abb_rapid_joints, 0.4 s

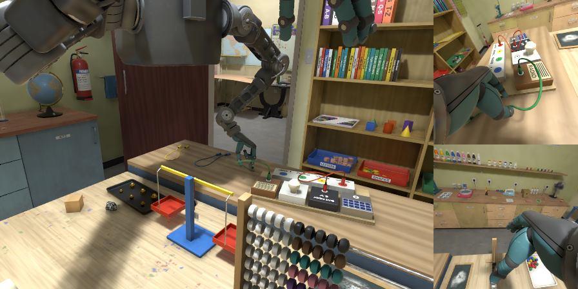R joints 59 46 -36 105 -123 82 -120, 616 -205 565, 10 44 -89, 98 -19 1, 96, tips 15 -12 123, 21 106 124, 4 106 125, -13 107 122. L joints -5 67 -95 121 133 79 -21, 95 280 79, 17 -22 -96, -76 -65 1, 13, tips 15 -27 124, 15 -66 125, 7 -44 74, -10 -40 66. Torso joints 570. Base. Camera 801 -549 539, -69 64 -33, 68 74 2
T_ROB_R: MoveAbsJ [59.3,45.9,-36.0,104.8,-122.9,81.7,-120.3], vmax, fine, tool0;
T_ROB_R: g_MoveTo 96.0;
T_ROB_R: Set_thumb [14.9,-12.0,123.1];
T_ROB_R: Set_index [21.1,105.6,124.2];
T_ROB_R: Set_middle [3.9,106.3,125.3];
T_ROB_R: Set_ring [-12.6,106.7,121.6];
T_ROB_L: MoveAbsJ [-5.4,66.7,-95.2,121.1,133.2,79.1,-20.5], vmax, fine, tool0;
T_ROB_L: g_MoveTo 12.7;
T_ROB_L: Set_thumb [15.0,-27.3,124.5];
T_ROB_L: Set_index [15.1,-66.4,125.3];
T_ROB_L: Set_middle [6.6,-43.7,74.1];
T_ROB_L: Set_ring [-10.2,-39.9,65.8];
Set_torso [570.4];
Set_base [0.0,0.0,0.0];

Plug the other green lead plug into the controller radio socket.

T_ROB_L: MoveAbsJ [-2.7,77.9,-98.6,119.0,112.3,58.6,-18.1], vmax, fine, tool0;
T_ROB_L: g_MoveTo 12.6;
T_ROB_L: Set_thumb [15.0,-27.8,124.3];
T_ROB_L: Set_index [15.0,-66.0,125.2];
T_ROB_L: Set_middle [6.6,-43.4,73.4];
T_ROB_L: Set_ring [-9.9,-40.4,65.2];
Set_base [0.1,-0.1,0.0];
